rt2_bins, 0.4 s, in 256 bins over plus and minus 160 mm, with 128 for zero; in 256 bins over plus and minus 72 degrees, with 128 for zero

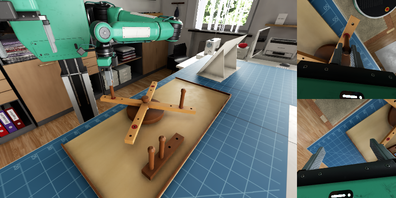R 496 -43 343, 0 0 -100, 0 100 0, 110. L 407 174 160, 0 0 -100, -93 37 0, 20. Base. Camera 1002 101 440, -76 34 -55, 41 91 0

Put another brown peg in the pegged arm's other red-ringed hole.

0 128 128 128 128 128 128 0 129 128 124 128 128 128 212 128 128 128
